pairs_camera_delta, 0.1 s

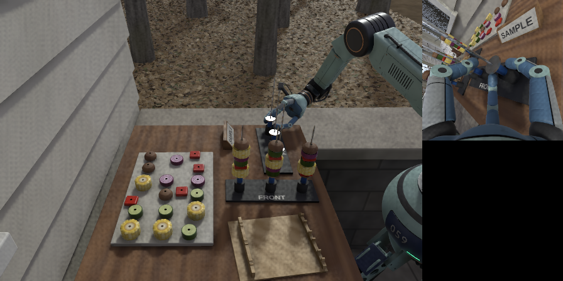R 223 -67 1138, -75 54 -37, 6 62 79, 39, tips 0 -36 147, 29 17 147, -12 7 147. Base. Camera 656, -1 -82 -57

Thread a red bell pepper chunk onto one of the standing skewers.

position x=+19 y=-11 z=+9 rotation rx=+0.6 ry=+0.0 rz=-0.4 index index_x=+0 index_y=+0 index_z=+0 middle middle_x=+0 middle_y=+0 middle_z=+0 | base forward=+0 left=+0 turn_left=+0.0
